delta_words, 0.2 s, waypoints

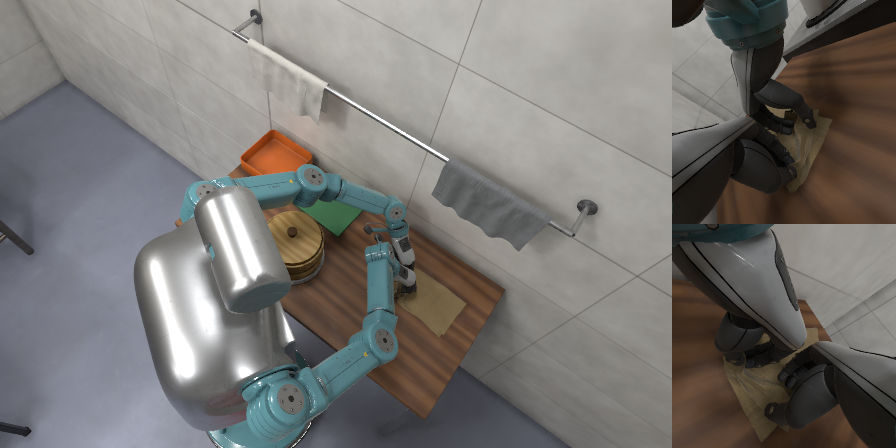R 267 1354 563, -13 99 2, 98 13 -18, 35, tips 15 24 124, 21 74 125, 4 74 125. L 281 1357 631, 0 100 0, -55 0 83, 0, tips 16 -42 122, 21 -56 124, 4 -55 124. Base. Camera 1372, 5 87 50, 100 -6 0

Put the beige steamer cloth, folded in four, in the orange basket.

R left 2 down 4 near 1 tipaway 0 open 13t500495500i501511501m500508501 L down 2 tipaway 0t501486494i500510496m500504499 B500500500
